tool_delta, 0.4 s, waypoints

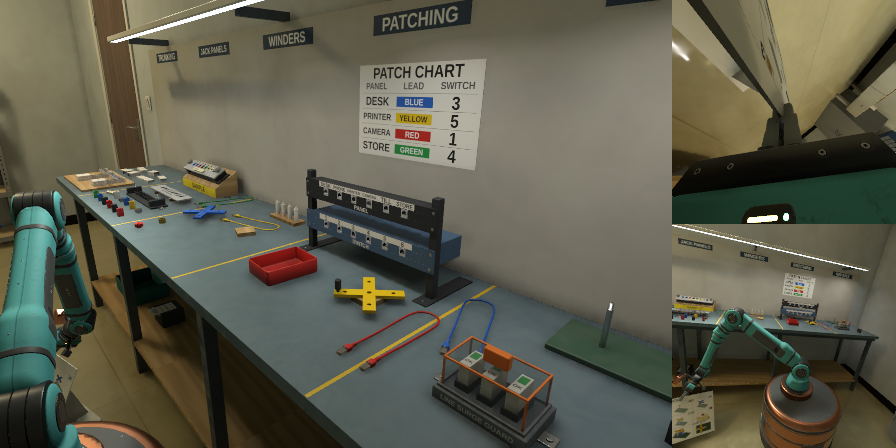R -1118 975 1370, -75 66 5, -48 -49 -72, 3. Base. Camera 1284, 0 31 95, 100 0 0

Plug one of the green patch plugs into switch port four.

R528475533500500501497
